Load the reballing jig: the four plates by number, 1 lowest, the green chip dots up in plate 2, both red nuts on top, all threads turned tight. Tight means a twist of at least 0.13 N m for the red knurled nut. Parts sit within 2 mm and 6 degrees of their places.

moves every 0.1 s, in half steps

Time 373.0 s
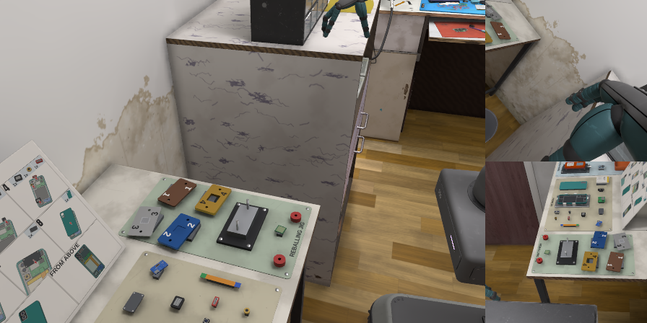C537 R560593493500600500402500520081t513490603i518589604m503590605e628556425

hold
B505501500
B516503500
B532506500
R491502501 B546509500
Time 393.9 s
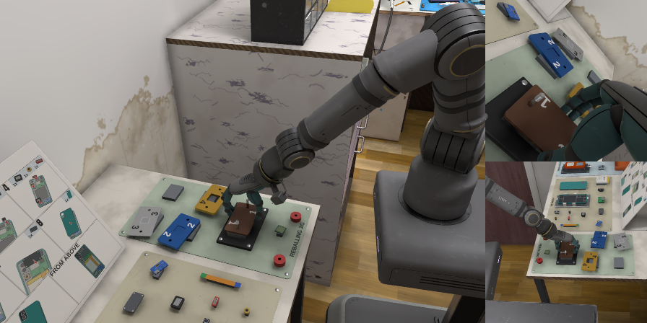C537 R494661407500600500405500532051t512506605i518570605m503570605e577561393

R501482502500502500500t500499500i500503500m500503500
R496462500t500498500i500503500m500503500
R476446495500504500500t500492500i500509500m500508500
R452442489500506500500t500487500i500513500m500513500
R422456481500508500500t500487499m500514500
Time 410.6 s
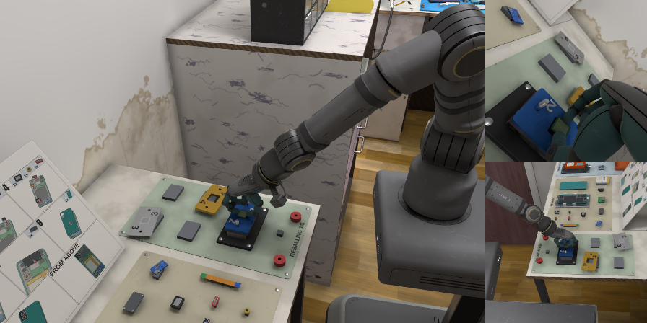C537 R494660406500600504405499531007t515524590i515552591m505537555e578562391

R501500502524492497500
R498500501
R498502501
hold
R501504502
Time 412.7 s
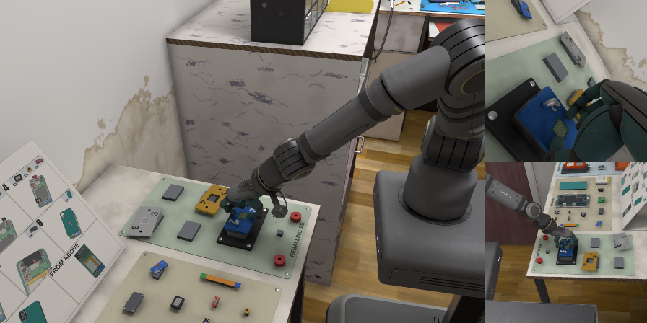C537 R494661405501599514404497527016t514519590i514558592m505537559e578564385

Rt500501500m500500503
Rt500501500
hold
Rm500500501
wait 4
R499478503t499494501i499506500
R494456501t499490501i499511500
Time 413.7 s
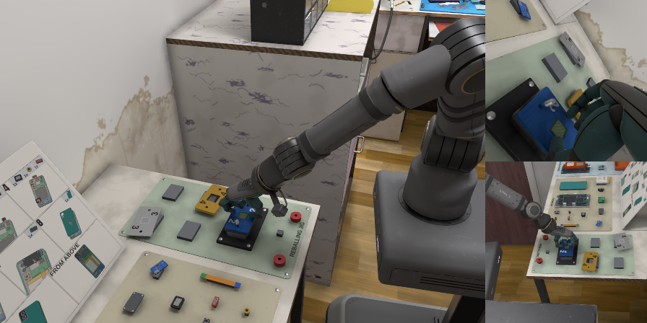C537 R493659405501599514404497527019t514517591i514562592m505536562e579564385

R464440503497496499500t499489501i499511501
R430444507495494499500t499493501
R392462510492492498500
R372480511492490498500
R363494509490488499500
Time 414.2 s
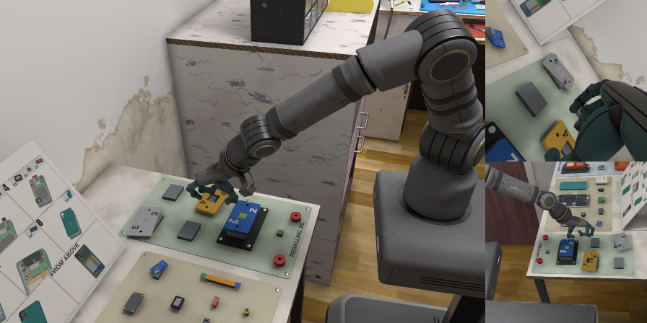C537 R476650406502599511403500523033t513508592i513571593m505536562e571564394

R361504508491488501500
R363520509491488501500
R368536509491488501500
R380550509490488499500
R393556508488490500500
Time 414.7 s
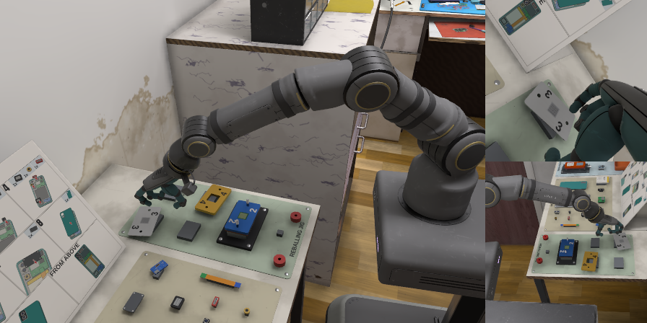C537 R448656407503600505401502514033t513508592i513571593m505536562e549579402

R418550507489490502500
R440538505491490501500
R467522503494492501500
R485510502
hold
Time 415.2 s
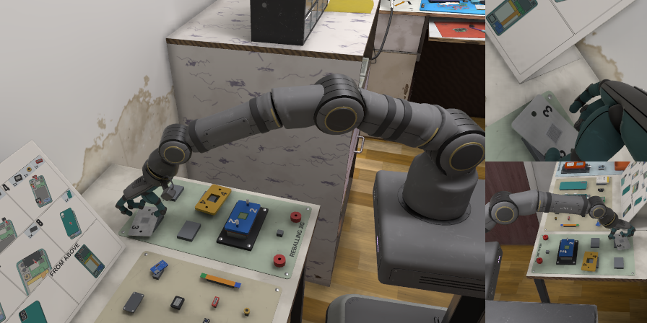C537 R438662408503600500400503509033t513508592i513571593m505536562e539594408

hold
hold
R500508500
R500516500
R500522500
R501522502
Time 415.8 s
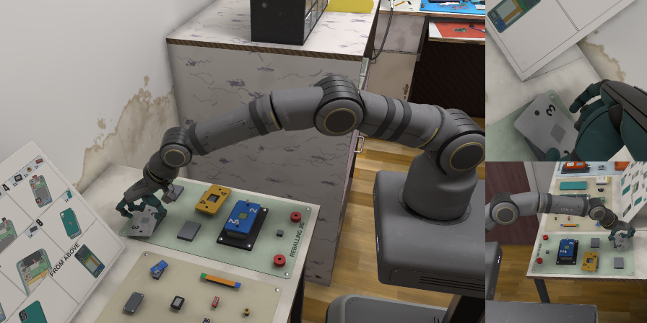C537 R438664408503600500400503509033t513508592i513571593m505536562e539595408

R501516502
R503512501
hold
hold
hold
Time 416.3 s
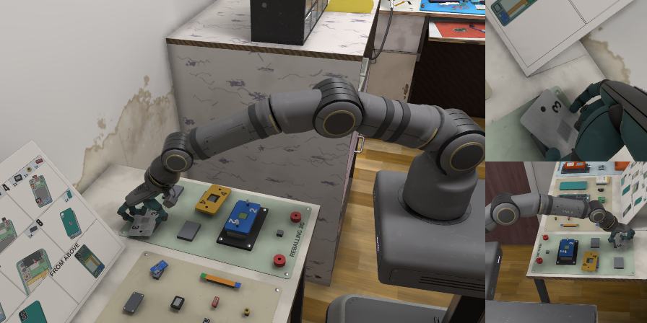C537 R438667408503600500400503509033t512508592i513571593m505536562e538596408

Rt501502499i500497499
Rt501505499i500495499
hold
Rt500500501i500499500
Rt500502500i501497500m500500499
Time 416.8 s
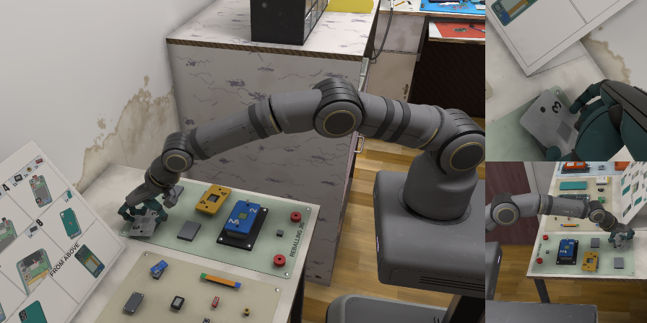C537 R438667408503600500400503509031t513510592i513569592m505536562e538596408

Rt500505499i501495499m500500497
Rt500505499
Rt500506499i500494499m500500497
Rm500500497
R498490501
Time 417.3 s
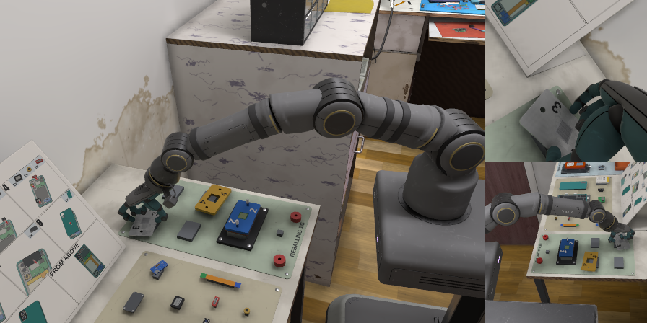C537 R438667408503600500400503509030t513510592i513569592m505537558e538596408

R499476503m500500497
R501454502498502501500
R508436502498504501500
R530428499498508501500m500500498
R556430497498510501500
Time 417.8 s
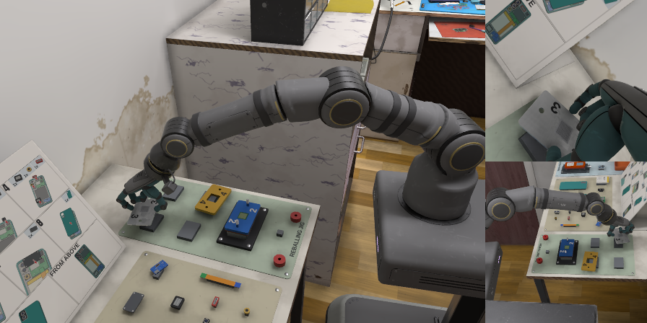C537 R440656408502600499401502512030t513510592i513569592m505537555e541591407

R587450495497512502500
R609474496497512502500m500501498
R620492494497510502500
R624500494497510499500
R624502494497510499500
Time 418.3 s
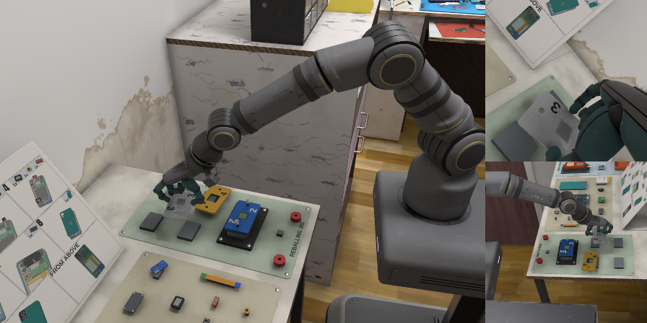C537 R463652406500600497402500519031t513510592i513569592m505538553e557570403

R622502495497512499500
R620502494497512499500
R613502494496512500500
R599502495496512500500
R581500496498510501500
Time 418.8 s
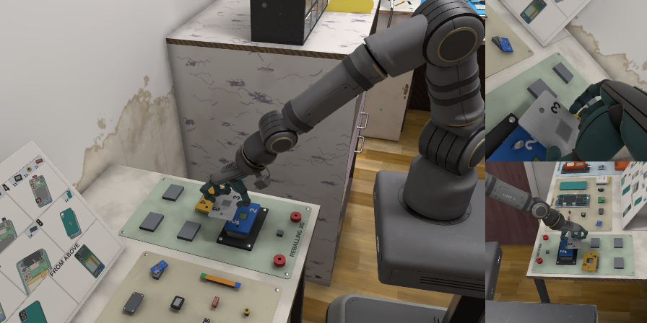C537 R487652405498600494404500528031t513510592i513569592m505538553e576560401

R559500498498510501500
R540500497
R522500498
R510500501499502498500
hold
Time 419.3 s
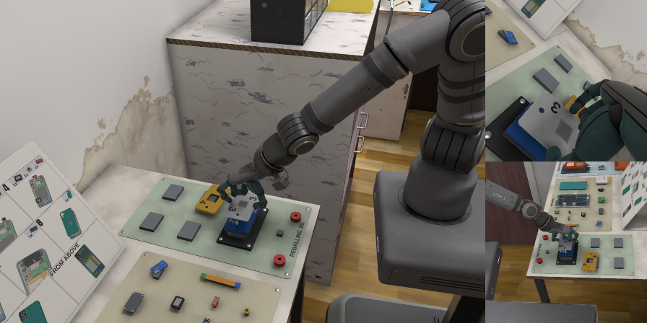C537 R494652404498600493405500531031t513510592i513569592m505538553e583558400

hold
hold
R498500501
R498504501
R498510501502502499500
R498512501501502497500
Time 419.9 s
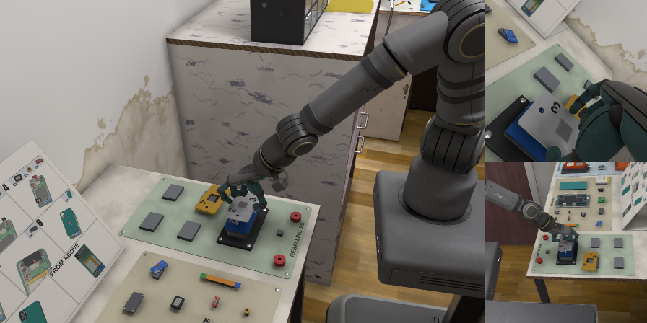C537 R494653404498600494405500532031t513510592i513569592m505538553e582558400

R498514501501504497500
R498512501
R498510501
R498508501
R498508501
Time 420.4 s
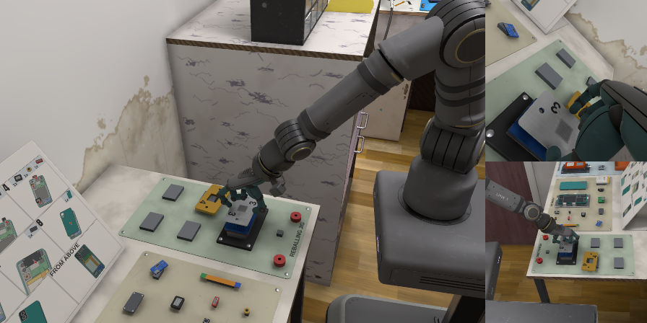C537 R494656404499600494406501533031t513510592i513569592m505538553e580559398

R499508503
hold
R501502502
hold
hold
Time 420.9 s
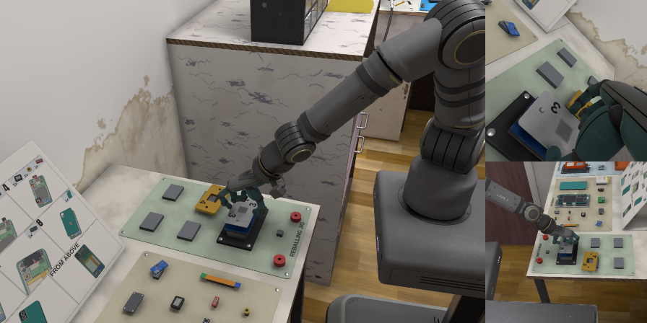C537 R494657404499600494406501533031t513510592i513569592m505538553e579559397

hold
R499502503
R499506503
R498510501
R500512500
R500512500
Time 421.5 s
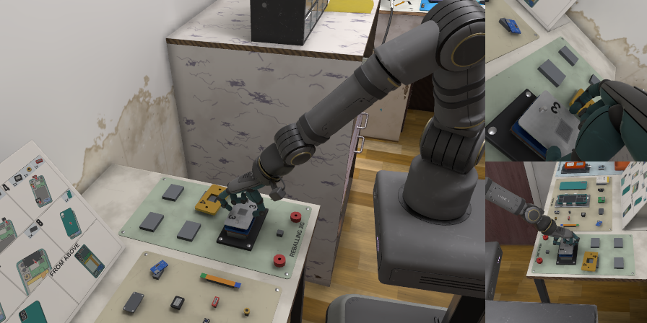C537 R494658404499600494406501533031t513510592i513569592m505538553e579560396

R498508501
hold
R501502502
hold
hold
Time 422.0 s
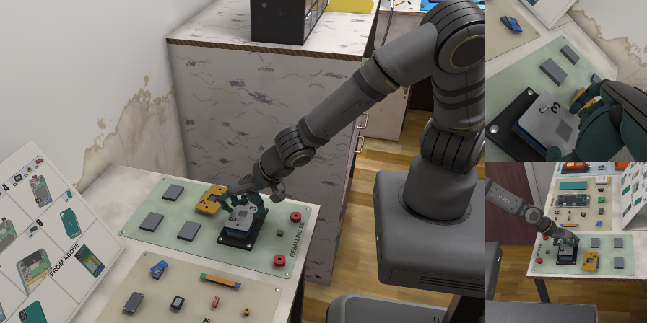C537 R494659404499600494406501533031t513510592i513569592m505538553e578560396

R500500500
R499500503
R498502504
R499506503
R498508501
R500506500
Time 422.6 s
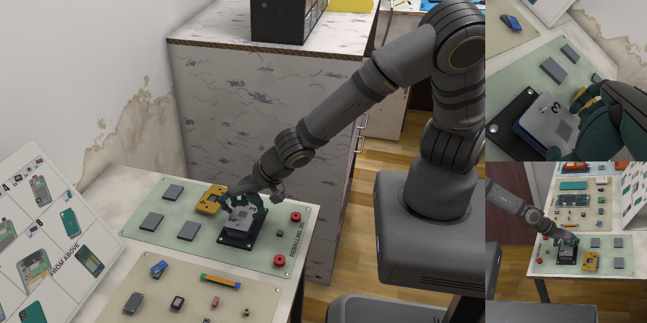C537 R494660404499600494406501533031t513510592i513569592m505538553e577560396

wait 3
R500502500t500505500i501495499
Rt500502500i500498500
Rt500500501i500500501
R501498502t501498501i500501502
R499480503t501497503i500502503
R497460507t501497503i500503504
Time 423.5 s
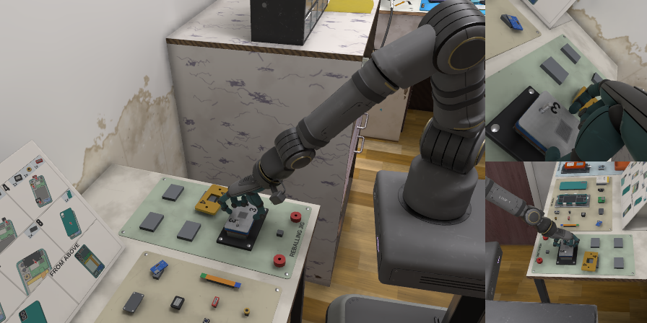C537 R494660404499600494406501533033t513508593i513570594m505538553e578560396

R478444525502502499500t500496505i500506506m500500501
R456444547503506498500t499493509i500510510m500499505
R432466573504506500500t500486509i500514507m500498506
R420492585504506500500m500499506
R423522585504506500500t500491501i501505500m500500505
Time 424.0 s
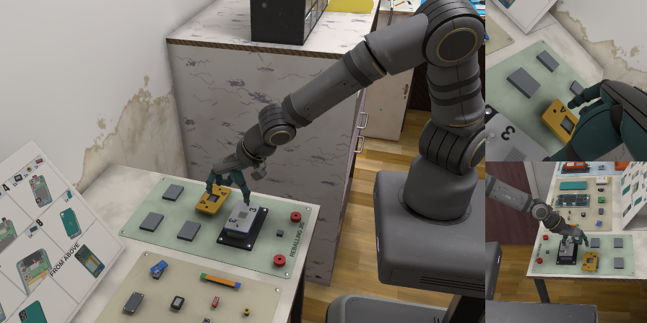C537 R484651414500600496407501536054t513494604i512586604m505536558e574560401

R433542575504506500500
R449546556505506501500m500501502
R464538538505506501500
R482522520m500500501
hold
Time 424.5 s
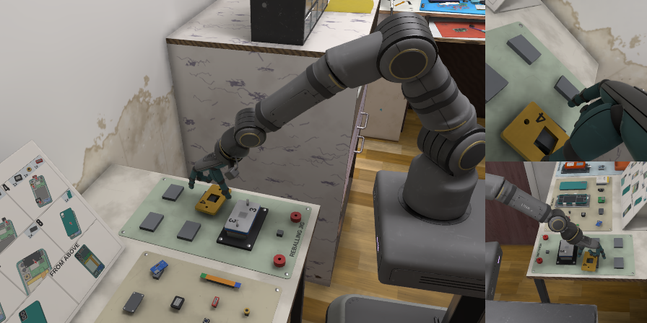C537 R474659425500600500408500540059t513491604i513588604m505537562e561567403

R498502504500502500500
hold
hold
hold
Rm500500503
Ri502501501m499502518
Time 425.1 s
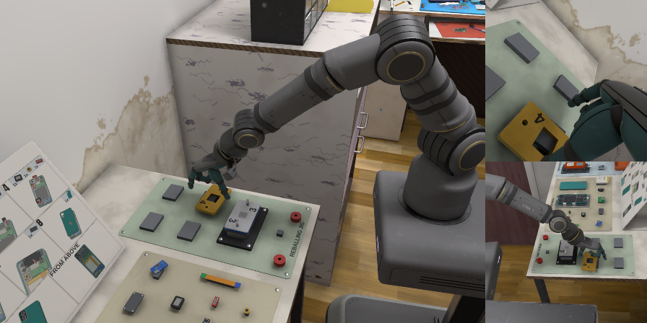C537 R473659426500600500409500541059t513491604i513588604m505536563e561568402

Rt500499499i504501500m498519535
Rt500499500m498547538
Ri503500500m499546525
Rt500499500
Rm500517500
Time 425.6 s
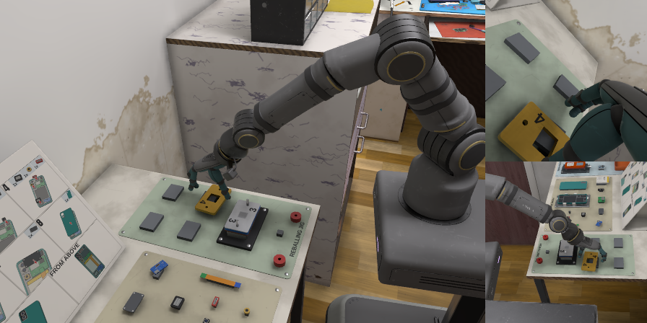C537 R473659426500600500409500541081t513490603i517586605m503581606e561568402

Rm500508499
R501500502
R501508502
R501516502
R501522502
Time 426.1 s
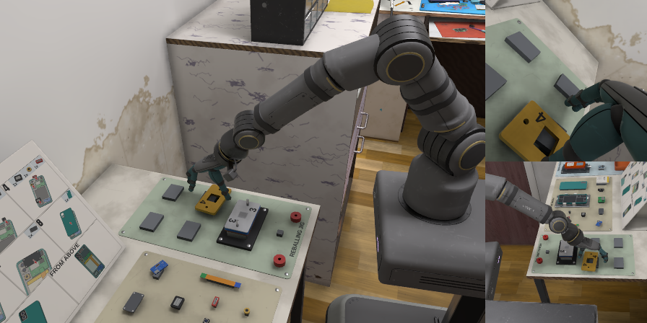C537 R474661426500600500409500541081t513489603i518586605m503589605e560568402

R501522502
R499518503
R498514501
hold
hold
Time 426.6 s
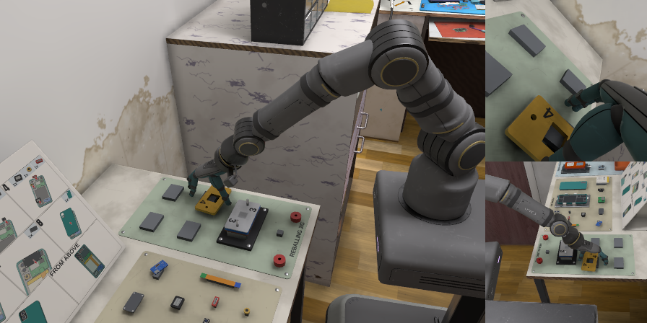C537 R473664426500600500409500541081t513489603i518586605m503589605e559569402

R501500502
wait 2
Rt500505501i500496500m500494500
Rt500511501i500491500m500489500
Rt500513501i500491500m500488500
Rt500513500m500488500
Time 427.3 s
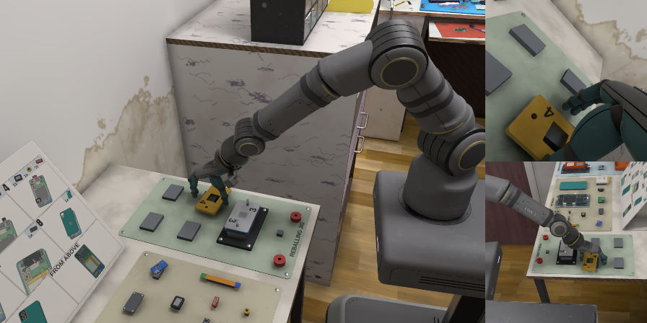C537 R474664426500600500409500541067t513499605i518577606m503580605e559569402

Rt500498500i500493499m500488500
Rt500497500i500496500m500493500
Rt500507500i500499500m501500500
Rt500516500i500497500m500501500
Rt500503500m500497500
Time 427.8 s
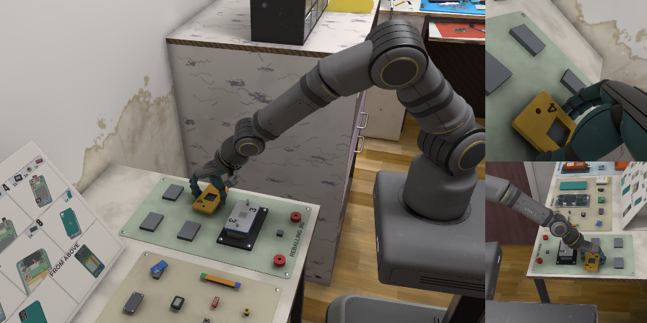C537 R474664426500600500409500541052t513507605i518572606m504572605e559569402

Rt500496500i500502500m500499500
Rt500504500i500498500m500497500
Rt500514499i500494499m500497499
Rt501519498i500490499m500495499
Rt501516498m500494499
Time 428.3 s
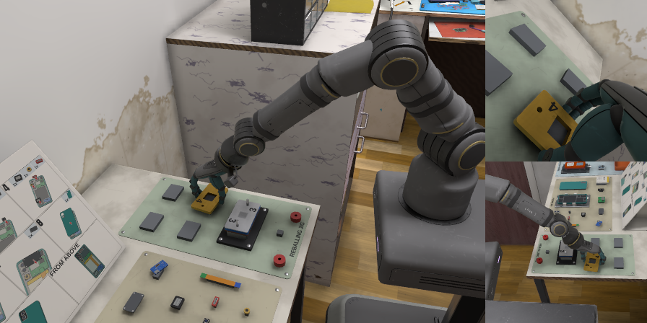C537 R474664426500600500409500541049t513508605i518570605m504570605e559569402

R500492500t501517498i500489499m500491499
R500480500
R502462499500498500500
R503442498500496500500
R518434483500494500500
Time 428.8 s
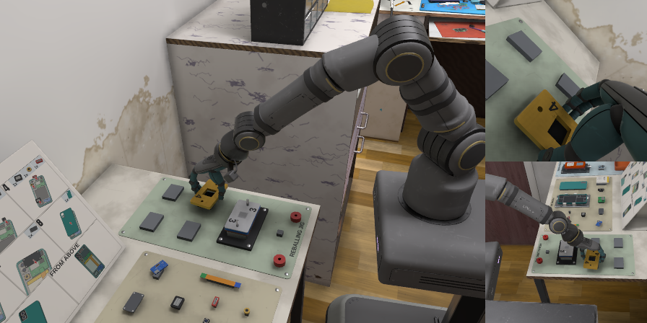C537 R474659425500600500408500540048t513509605i518570605m503570605e561567403

R541442459500494500500
R563462434500494500500
R575482423500494500500
R575496423500494500500
R567504432500494500500
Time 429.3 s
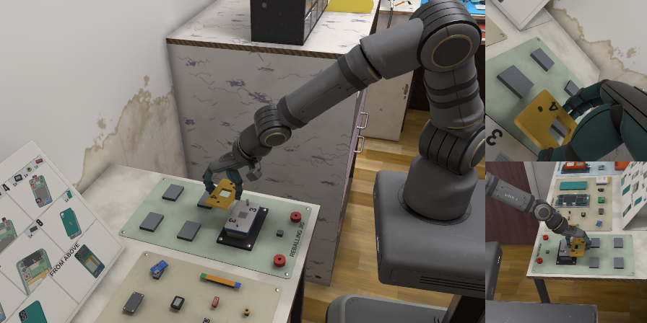C537 R486652413499600500407499536048t513509605i518570605m503570605e575560398

R554504447499494498500
R538504461499494498500
R523502477
hold
hold
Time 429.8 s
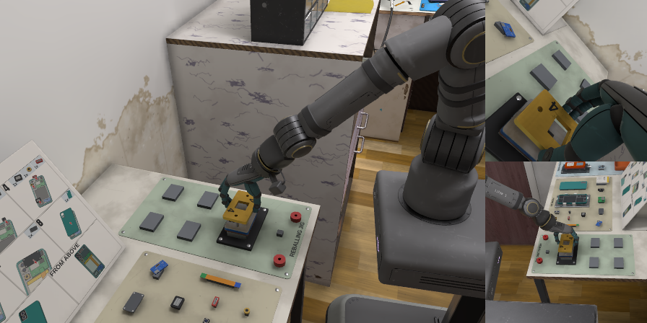C537 R494653405500600500405500533048t513509605i518570605m503570605e582559396

hold
hold
R500498500502498499500
R500500500504494500500
R500500500506494499500
R500504500
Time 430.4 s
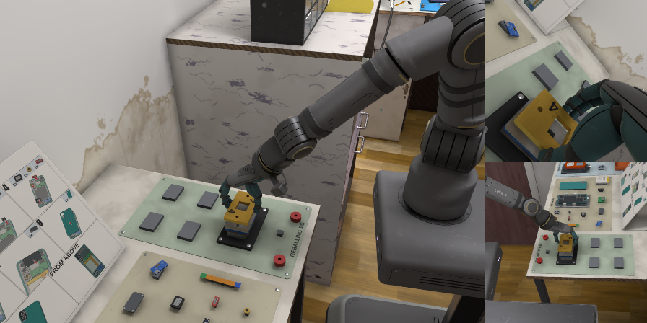C537 R494653405500600502405500530048t513509605i518570605m503570605e582559396

R498506501
R499510503
R499510503
R501510502
R500510500
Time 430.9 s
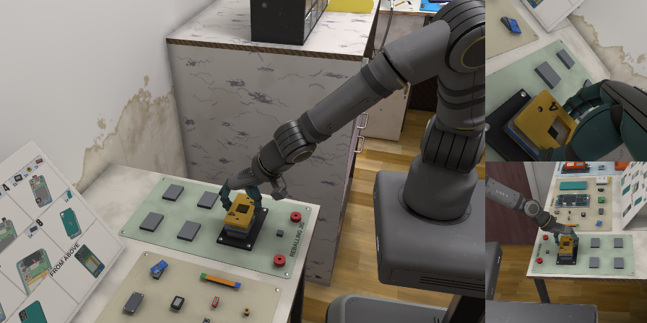C537 R494655405501600503405500530048t513509605i518570605m503570605e581559395

R500510500
R499508503
R498506504
hold
R500500500
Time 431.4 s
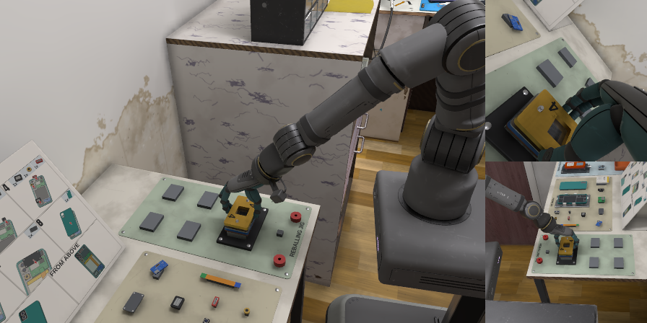C537 R494657405501600503405500530048t513508605i518570605m503570605e580560394

R503500498
Rt499517497
R501500502
R499500505
hold
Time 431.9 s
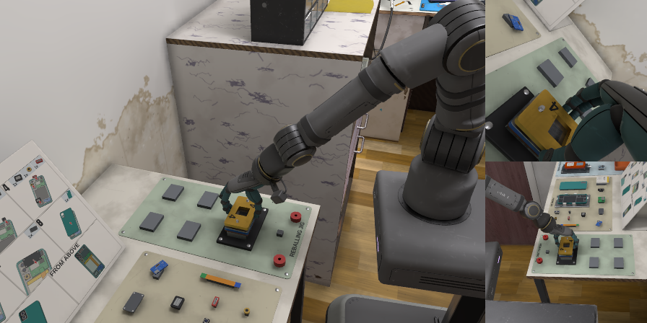C537 R494657405501600503405500530048t513509604i518570605m503570606e580560393

R497498502
R497500499
R500506500
R501508502
hold
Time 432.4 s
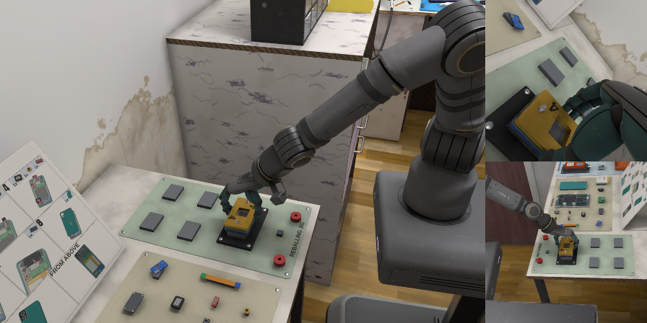C537 R494658405501600503405500530048t512508604i518569605m503569606e579560393

R501502502
Rt501517498
hold
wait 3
R501500502t500510500i499495500m500496499
R501502502t500501500i500499500m500499500
